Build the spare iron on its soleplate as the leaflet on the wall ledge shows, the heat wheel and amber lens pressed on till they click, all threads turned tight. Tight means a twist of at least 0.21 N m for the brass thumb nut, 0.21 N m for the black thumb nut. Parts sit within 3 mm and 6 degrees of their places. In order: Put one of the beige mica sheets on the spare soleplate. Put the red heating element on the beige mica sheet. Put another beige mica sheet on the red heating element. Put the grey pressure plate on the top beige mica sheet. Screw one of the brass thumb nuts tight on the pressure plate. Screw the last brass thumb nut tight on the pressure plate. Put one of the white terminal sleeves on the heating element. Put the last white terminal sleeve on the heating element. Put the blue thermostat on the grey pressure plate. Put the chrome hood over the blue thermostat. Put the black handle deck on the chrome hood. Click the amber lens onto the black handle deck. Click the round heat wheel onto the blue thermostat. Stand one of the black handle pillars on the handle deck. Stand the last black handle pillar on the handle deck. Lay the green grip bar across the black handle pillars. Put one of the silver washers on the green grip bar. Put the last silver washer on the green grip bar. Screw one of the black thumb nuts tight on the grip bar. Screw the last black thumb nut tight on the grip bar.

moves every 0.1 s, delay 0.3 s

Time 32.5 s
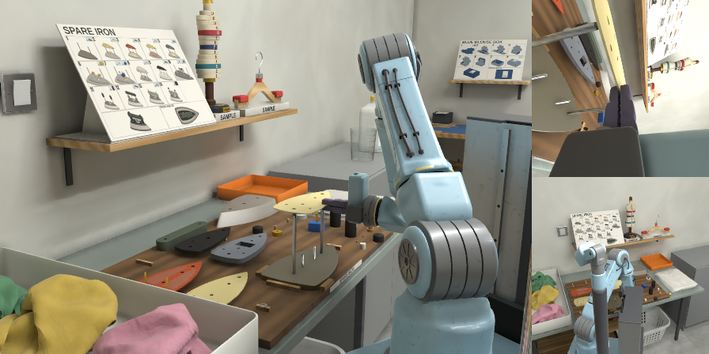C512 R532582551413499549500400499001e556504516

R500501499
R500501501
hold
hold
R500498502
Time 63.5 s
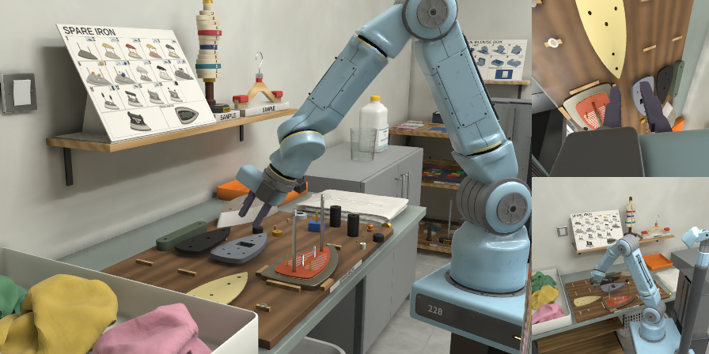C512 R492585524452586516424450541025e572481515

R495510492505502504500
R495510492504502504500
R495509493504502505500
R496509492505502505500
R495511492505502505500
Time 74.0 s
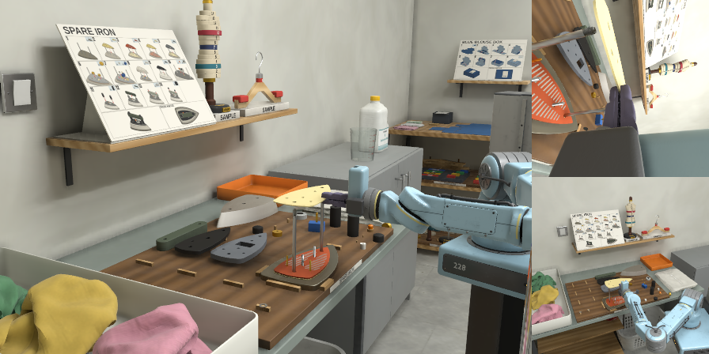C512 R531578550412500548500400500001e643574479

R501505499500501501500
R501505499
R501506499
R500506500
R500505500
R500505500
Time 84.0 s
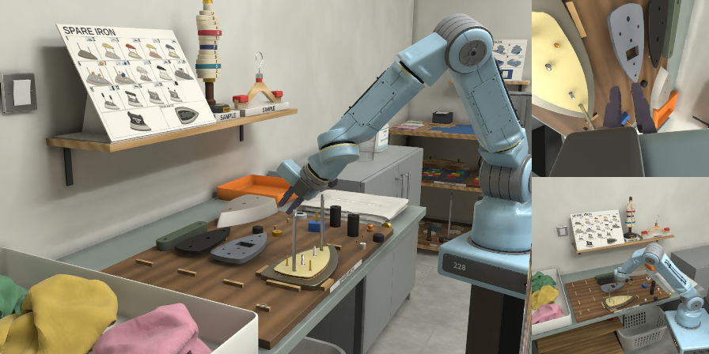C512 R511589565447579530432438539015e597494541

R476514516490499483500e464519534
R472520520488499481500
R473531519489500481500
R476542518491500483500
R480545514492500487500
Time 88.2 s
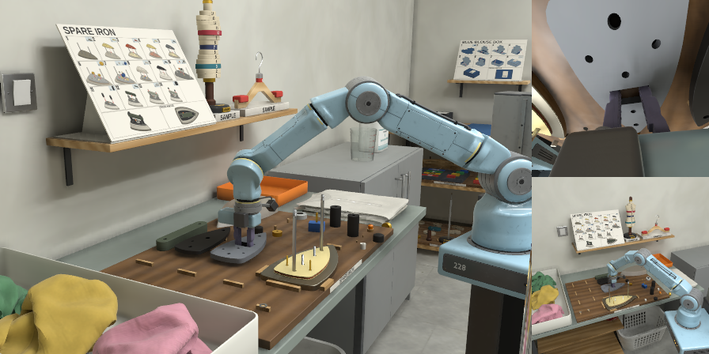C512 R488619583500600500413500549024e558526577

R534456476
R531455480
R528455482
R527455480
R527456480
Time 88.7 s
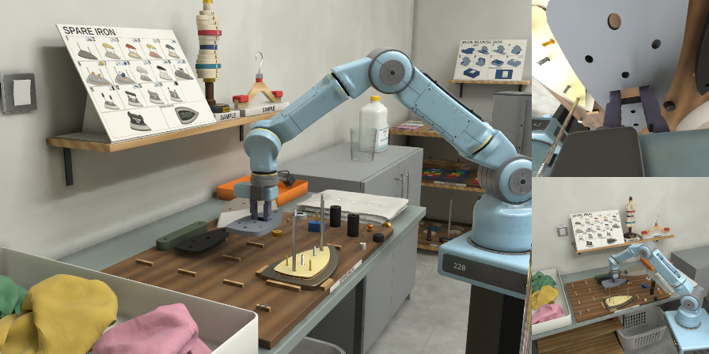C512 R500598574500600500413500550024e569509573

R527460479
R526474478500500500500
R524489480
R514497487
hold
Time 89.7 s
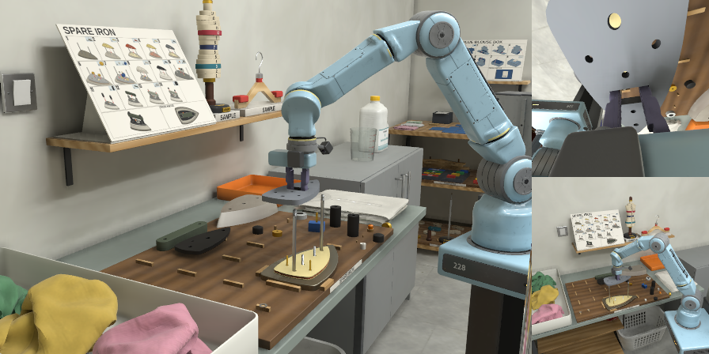C512 R520577559501600500413501550024e591489567

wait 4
R508499495
R516502491500500501500
R517502490
R512500493
R506499497500500501500
R502497499
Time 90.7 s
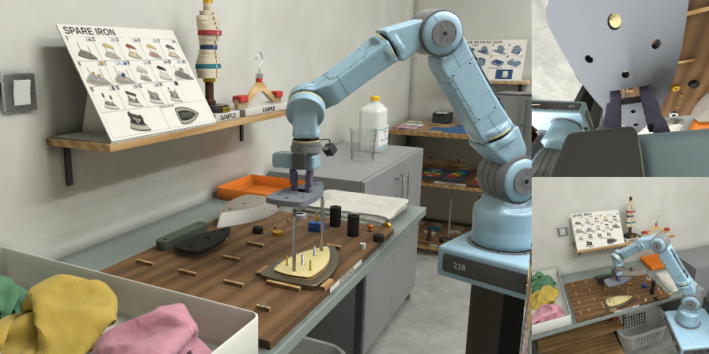C512 R523579557501600500413501550024e593488566

hold
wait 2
R500498500
R500501500
R500502500
R500502500
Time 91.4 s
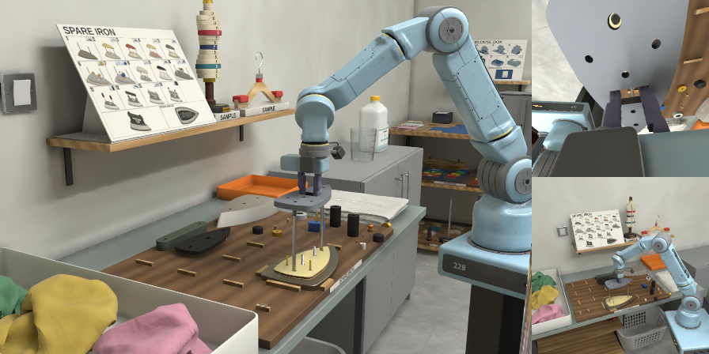C512 R526580555500600500413500550024e595487566

R500502500
R501503500
R501502500
R500502500
R500502500
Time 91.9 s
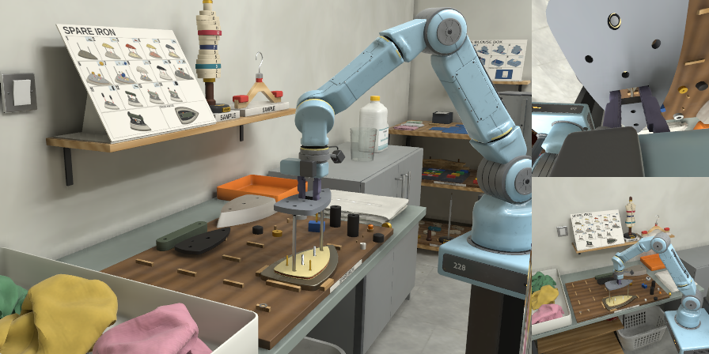C512 R526582555500600500413500550024e594488565

R500502500
hold
hold
hold
R500507500e499502495
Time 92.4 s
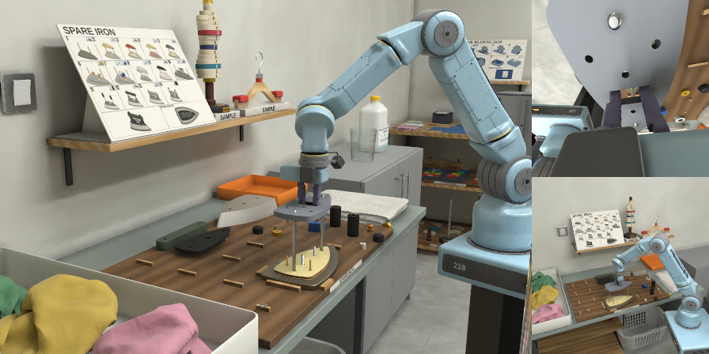C512 R526586555500600500413500550024e593489565

R500517500
R501522500
R500519501
R501519501
R500520500
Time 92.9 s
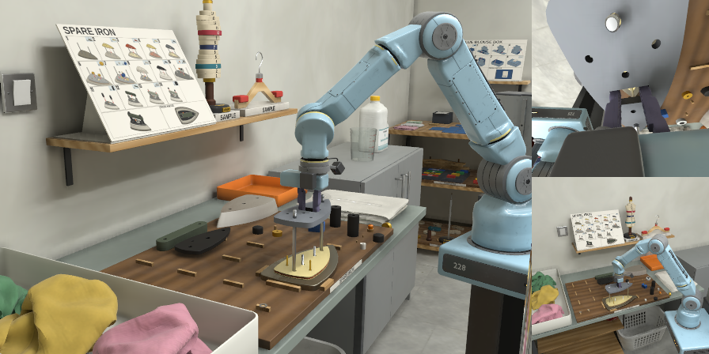C512 R526589555500600500413500550024e591491563

R500521500
R500520500
R501520500
R501519500
R500518500
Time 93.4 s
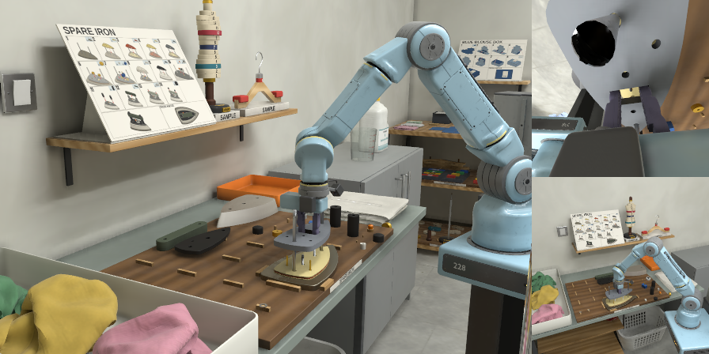C512 R526604555500600500413500550024e584496562

R500516500
R500509500
R500501500500501501490
R500500500500501501490
R501500500500500500490
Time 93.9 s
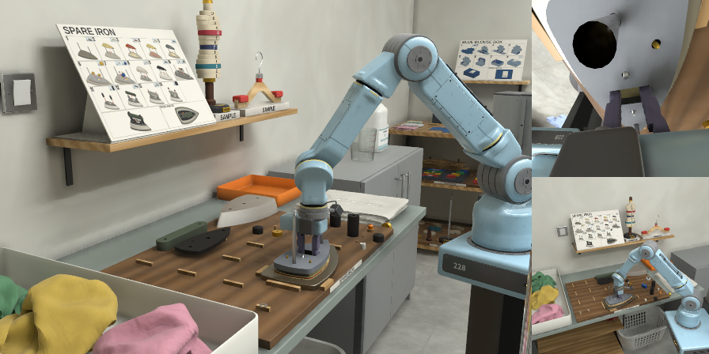C512 R526616555500600500413500550024e577502561

hold
R500500500500500500503
hold
hold
hold
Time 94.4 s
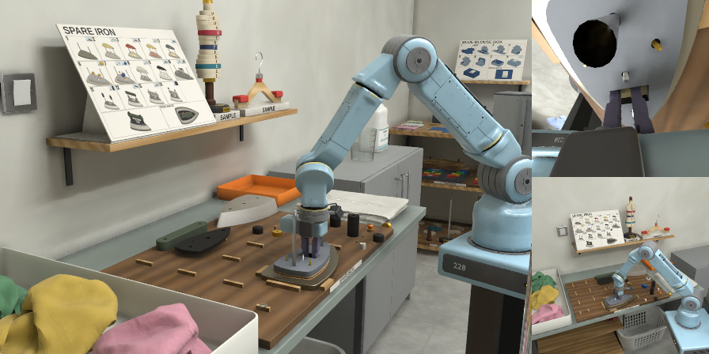C512 R526616555500600500414500550013e577502560

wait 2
R500483501
R499465501
R499455501
R498454505500500500519
R492458529
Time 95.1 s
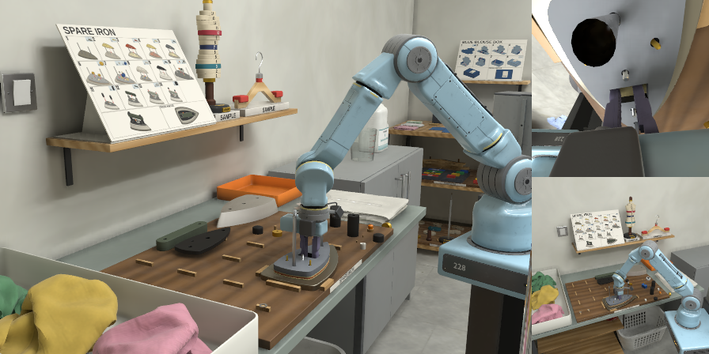C512 R526614555499600500414500550016e579501561

R487464555501500499500
R490471564504500497500
R499473557507500495500
R507475552510501494500
R512477554514501492500
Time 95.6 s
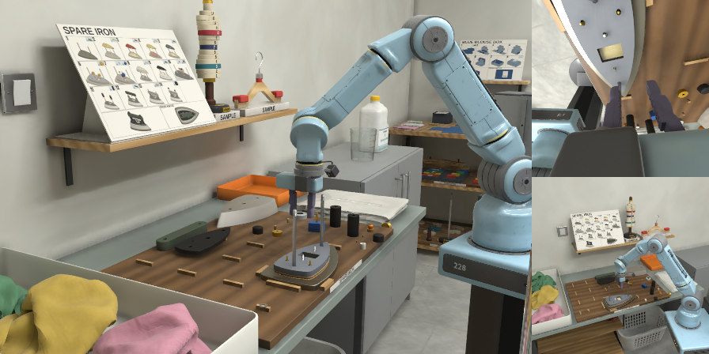C512 R523591567499600501414499551035e588491569

R516477555516501490500
R519477553517501490500
R520478554518501490500
R520480555518501489500
R518485555516501489500
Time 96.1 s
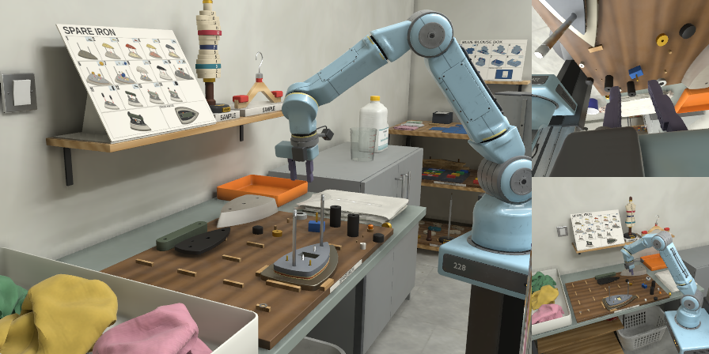C512 R527578595511598518414500552035e591488575

R516489553514501491500
R512496546510501494500
R507503535506500496500
R503504519
R501501506502500499500
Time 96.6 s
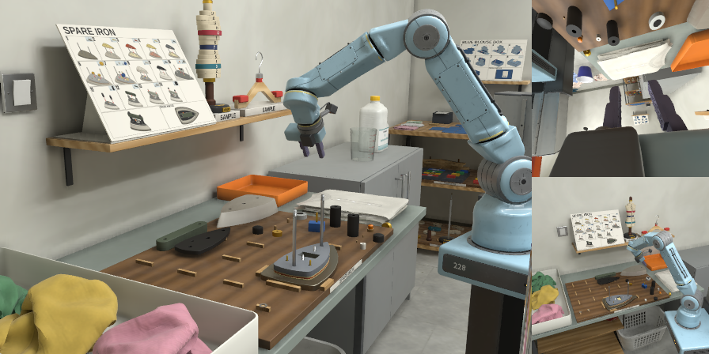C512 R537567625529584546416500554035e591489577

R500500500501500500500
hold
R500500500
hold
hold
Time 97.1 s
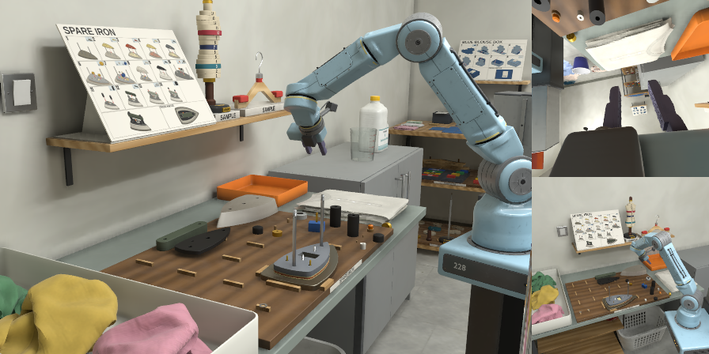C512 R541568638534578552416500555035e588491579

R489508492497500502500
R478519483494499503500
R471536478491498505500
R471549477489498507500
R471554478489499507500
R471556477488499507500
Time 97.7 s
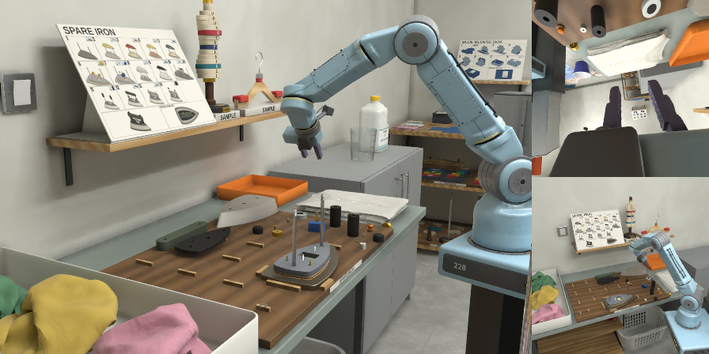C512 R536571634532581549416500554035e585493579

R470557477488498508500
R471555478488498508500
R476546481491499506500
R482534486494500504500
R490519491
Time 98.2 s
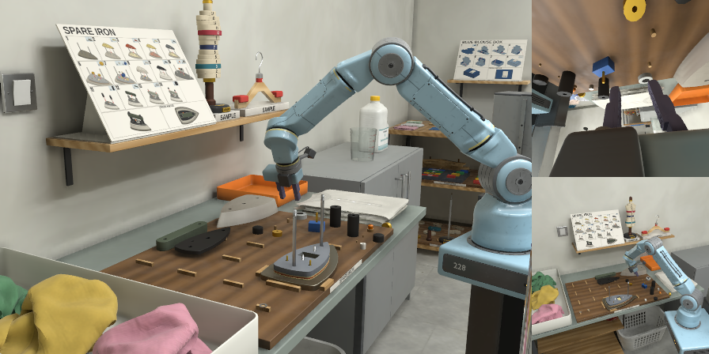C512 R519600622519593532414500551035e572506583

hold
hold
R500500500
hold
hold
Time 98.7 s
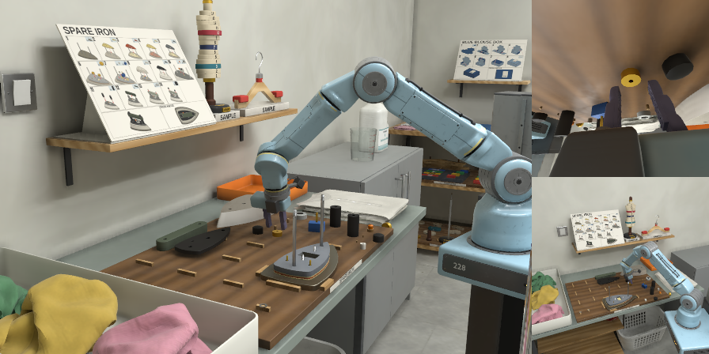C512 R511616616513596523414500550035e565515586

hold
R499505501
R499511501499499500500
R499512501
R500508500500500500500
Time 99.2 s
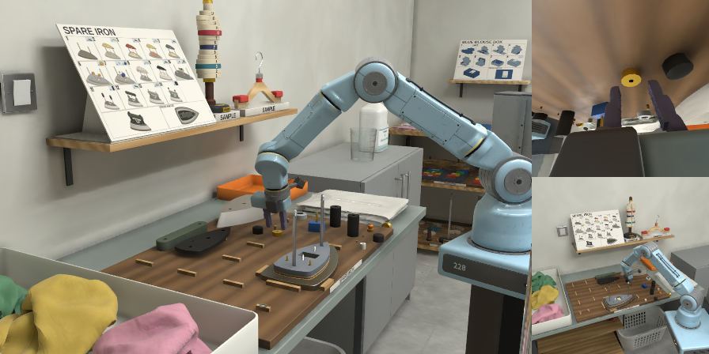C512 R511616616513597523414500550035e565515586

R500505500
R500503500500500500465
R499501501
hold
hold
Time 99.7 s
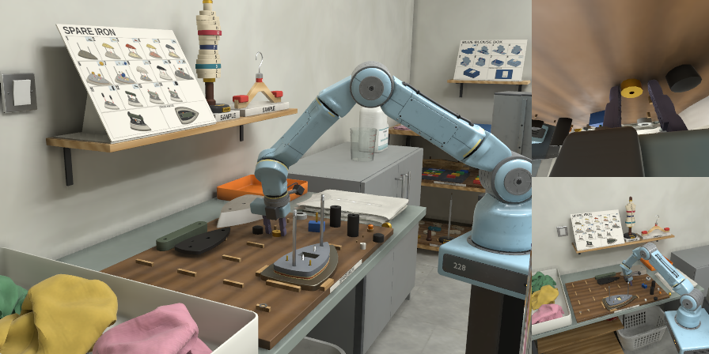C512 R511621616513597522413500550035e563518587

hold
hold
hold
hold
R500490500
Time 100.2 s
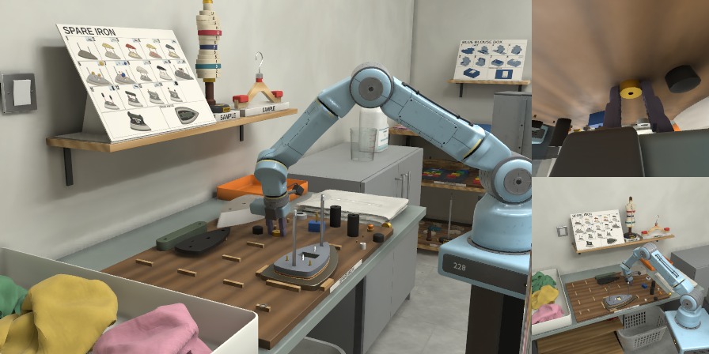C512 R511621616513597522413500550026e563518587

R501479495
R507474467
R512475438
R512476432
R509477442
R511480447e516486469
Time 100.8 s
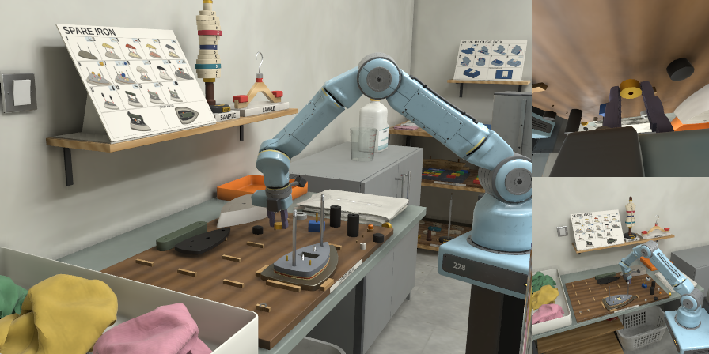C512 R512612606513597522413500550026e566512584

R517486448
R527498455
R534510463
R529512467
R516509472
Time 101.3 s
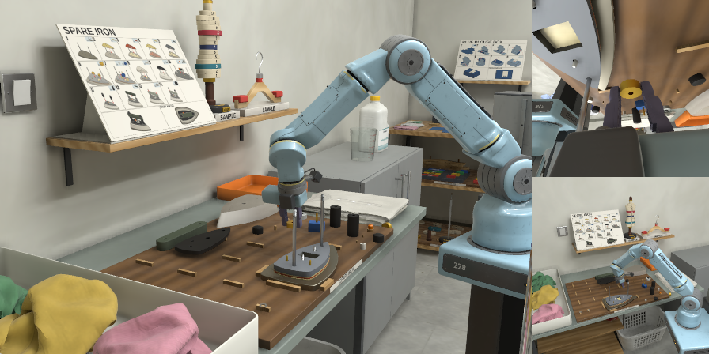C512 R520602575512597522413500550026e576503565

R507505483
hold
R500500500500500500500
hold
hold
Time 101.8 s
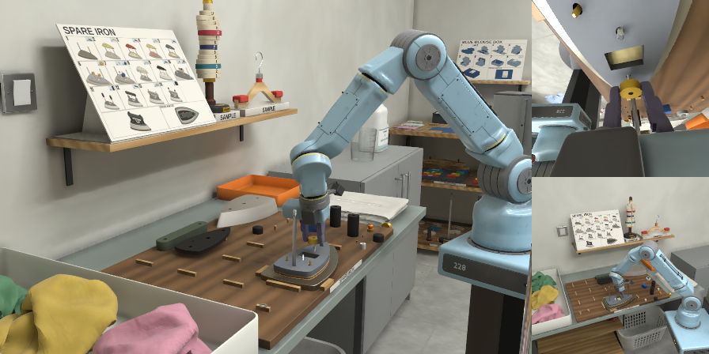C512 R530607561513597522413500550026e581500556

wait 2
R500500501
R501501503
R502502504
R501503503
R501505502
R500506501
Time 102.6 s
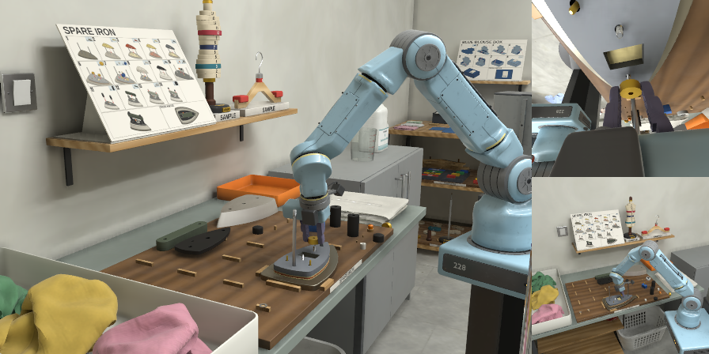C512 R530607562513597522413500550026e581500556

R500506500
R500505499
R500500500
hold
hold
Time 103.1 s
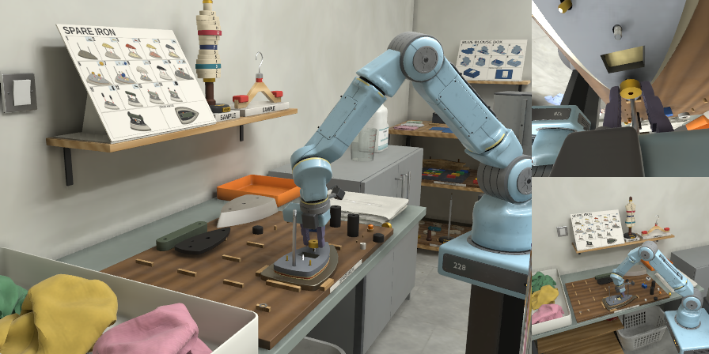C512 R531610562513597522413500550026e580501556

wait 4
R500498500
R501496500
hold
hold
hold
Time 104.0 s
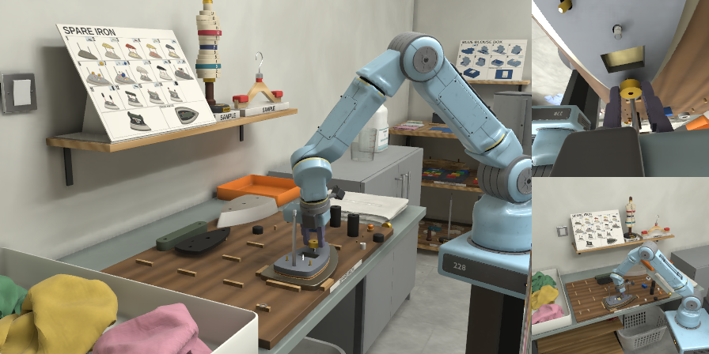C512 R531610562513597522413500550026e580501556

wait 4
R500501500
R500503500
R500505500
R500506500
R500506500
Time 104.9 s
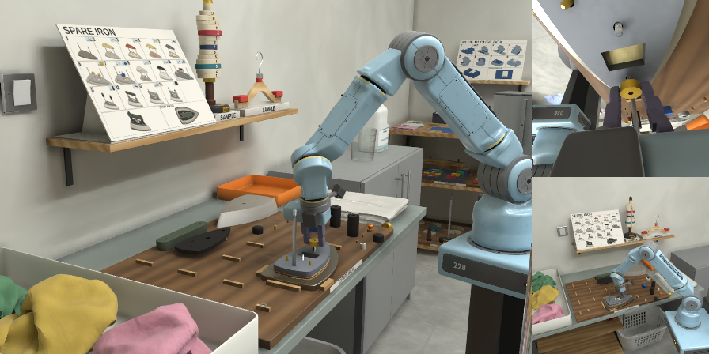C512 R531609562513597522413500550026e580501556

R500505500
R500503500
R500500500
hold
hold
